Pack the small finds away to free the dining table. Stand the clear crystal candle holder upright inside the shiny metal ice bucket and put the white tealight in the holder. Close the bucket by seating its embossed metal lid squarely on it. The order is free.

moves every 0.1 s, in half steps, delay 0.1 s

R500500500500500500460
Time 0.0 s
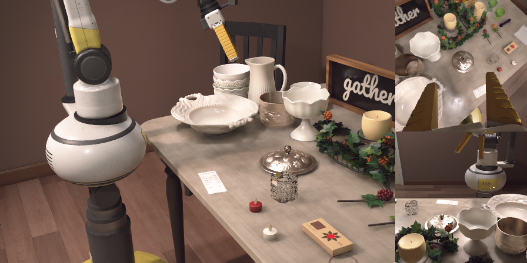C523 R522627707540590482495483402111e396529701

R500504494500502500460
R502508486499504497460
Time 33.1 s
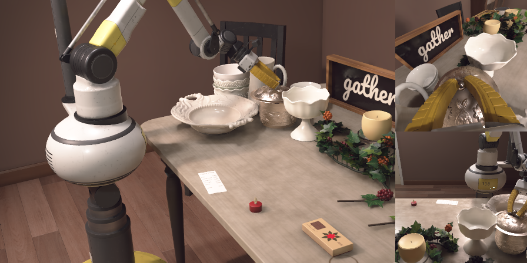C523 R566675777573565479475498403017e462560746

R515502506
R511502505
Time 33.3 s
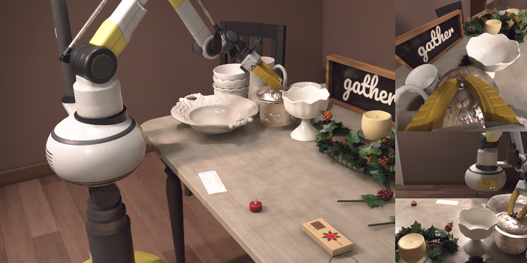C523 R568676777573565479474498403017e463561746

R507504503501498498500
R502506501502500496500
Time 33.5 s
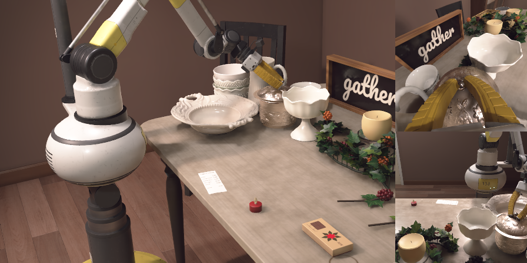C523 R569676778573565480475498403017e464562746

R498508499502500494500
R496508498502500494500
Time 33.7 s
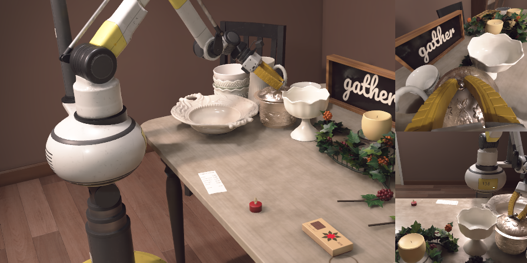C523 R568677777574564480475499403017e464562747

R496506498
R498504499501500498500
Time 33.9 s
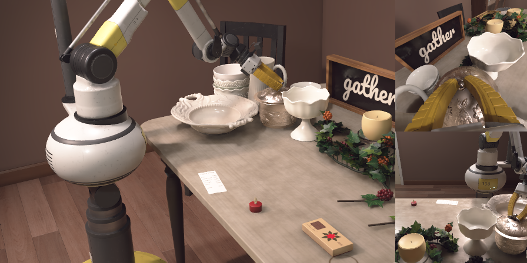C523 R568678777576562481475500403017e464563747

hold
hold
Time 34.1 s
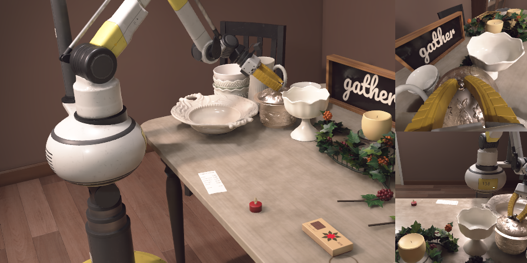C523 R568678777576562481475500403017e464563747

R500502500500500500524
hold
hold
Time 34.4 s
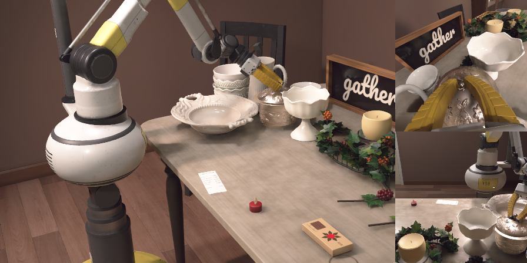C523 R568678777576562481475500403017e464563747

hold
hold
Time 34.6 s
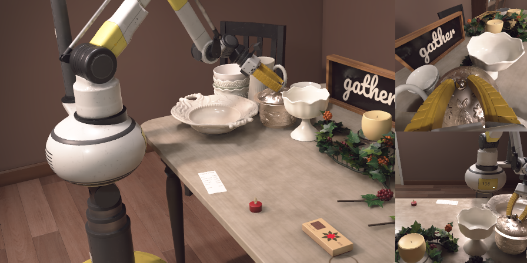C523 R568678777576562481475500403042e464563747

R500500500
R498498499500500500528
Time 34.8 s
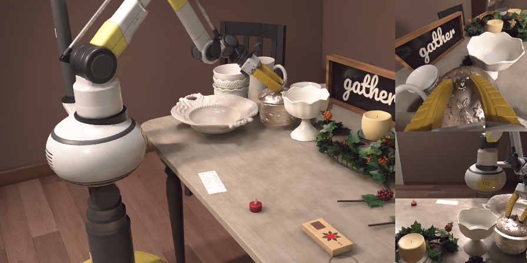C523 R568678777576562481475500403042e464563747

R493492501
R485480505
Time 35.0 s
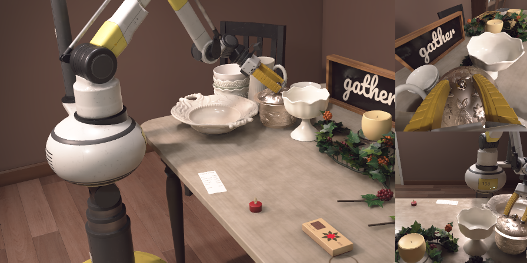C523 R567677777576562481475500403070e464563747

R471462507
R459444511
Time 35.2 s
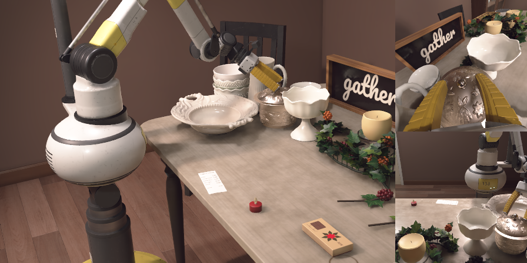C523 R565674778576562481475500403070e461559746

R446428514
R438420517
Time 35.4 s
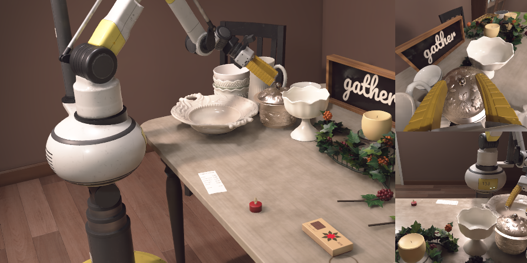C523 R559666780576562481475500403070e455553744

R442424514
R450434511
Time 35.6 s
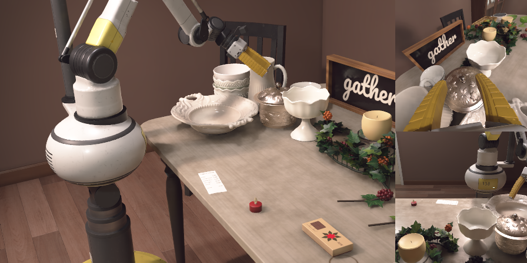C523 R552658781576562481475500403070e448547741

R466456509
R480474507
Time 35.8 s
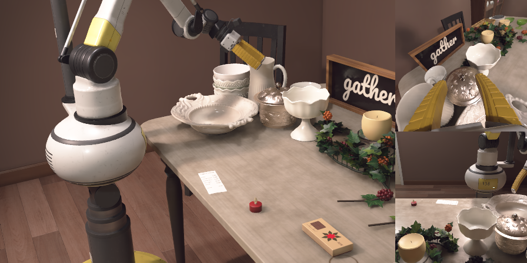C523 R548652782576562481475500403070e444544739

R492488503
hold
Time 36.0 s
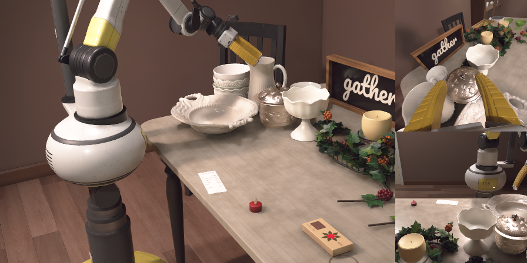C523 R547651783576562481475500403070e442543738

hold
hold
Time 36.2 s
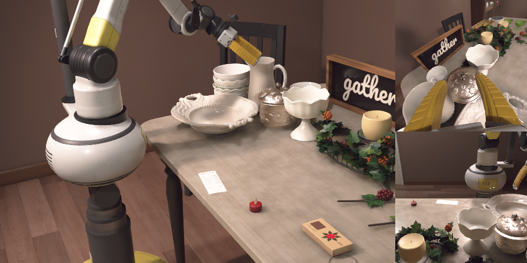C523 R547651783576562481475500403070e442543738

R500500500
hold
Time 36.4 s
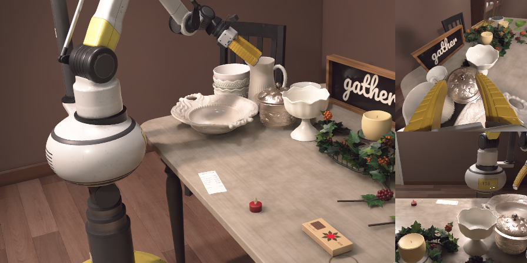C523 R547651783576562481475500403070e442543738

hold
hold
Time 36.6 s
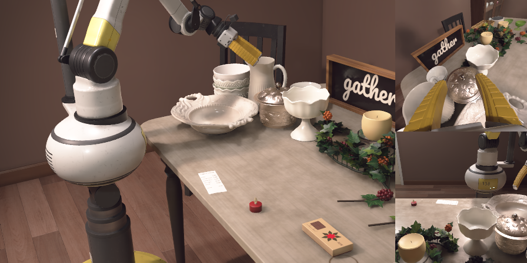C523 R547651783576562481475500403070e442543738

hold
hold
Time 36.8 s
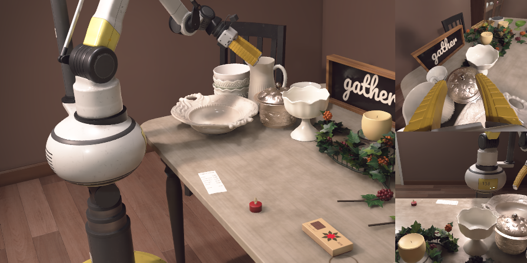C523 R547651783576562481475500403070e442543738

done
